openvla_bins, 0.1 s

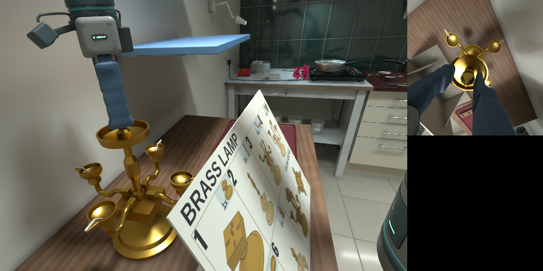R -150 -39 384, 6 89 46, -41 -40 82, 42. Base. Camera 412, -5 -89 -45

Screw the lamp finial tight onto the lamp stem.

128 122 126 128 128 128 118 128 128 128
